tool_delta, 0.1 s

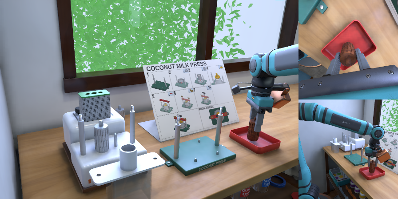R 398 373 821, 0 100 0, 1 0 100, 39. Camera 1265, 1 32 95, 100 -2 0

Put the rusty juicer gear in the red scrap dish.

R500500511500500500490
